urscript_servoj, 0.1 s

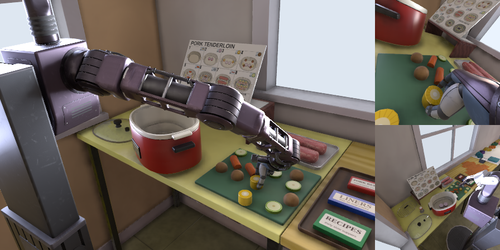R joints 49 74 -96 56 165 -50 -89, 370 -462 35, -13 24 -96, 86 50 1, 23, tips 13 14 104, 12 63 105, 5 37 56, -8 34 51, -17 33 46. Torso joints 801. Base. Camera -389 -758 628, 73 54 -43, 56 -82 -8
servoj([0.8503, 1.2967, -1.6788, 0.9750, 2.8753, -0.8770, -1.5481])
rq_move(181)
set_thumb([0.013, 0.014, 0.104])
set_index([0.012, 0.063, 0.105])
set_middle([0.005, 0.037, 0.056])
set_ring([-0.008, 0.034, 0.051])
set_little([-0.017, 0.033, 0.046])
set_torso([0.801])
set_base([0.000, 0.000, 0.0000])

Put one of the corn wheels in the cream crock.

servoj([0.8585, 1.3056, -1.6802, 0.9930, 2.8660, -0.8702, -1.5375])
rq_move(228)
set_thumb([0.014, 0.026, 0.102])
set_index([0.014, 0.051, 0.103])
set_middle([0.005, 0.037, 0.054])
set_ring([-0.008, 0.034, 0.049])
set_little([-0.017, 0.033, 0.045])
